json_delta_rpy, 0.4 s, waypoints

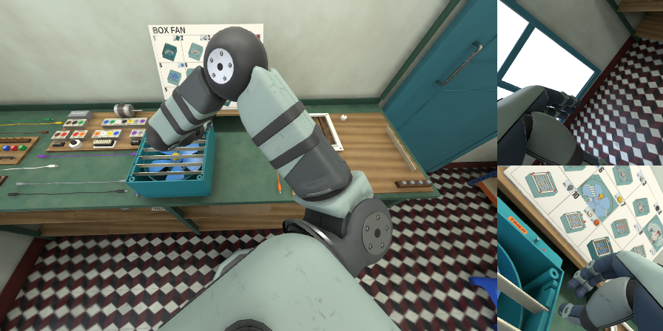R 567 -176 171, 18 -19 -96, 69 -68 26, 16, tips 12 25 104, 20 54 105, 5 54 105, -8 34 55. L 141 589 169, 0 0 -100, -63 -78 0, 81, tips 13 10 103, 18 -89 104, 3 -89 105, -11 -90 102. Base. Head -37 57. Camera 109 -39 640, 43 -32 -84, -60 -80 0

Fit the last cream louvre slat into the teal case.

{"right": {"position": {"x": -23.7, "y": -35.4, "z": 1.9}, "rotation": {"roll": 2.2, "pitch": 2.1, "yaw": -3.8}, "thumb": {"thumb_x": 0.1, "thumb_y": -0.6, "thumb_z": 0.0}, "index": {"index_x": 0.1, "index_y": 0.2, "index_z": 0.1}, "middle": {"middle_x": -0.1, "middle_y": 0.8, "middle_z": 0.1}, "ring": {"ring_x": 0.0, "ring_y": 0.1, "ring_z": -0.2}}, "left": {"position": {"x": 0.1, "y": -0.2, "z": 0.0}}, "base": {"forward": -0.1, "left": 0.1, "turn_left": 0.0}}
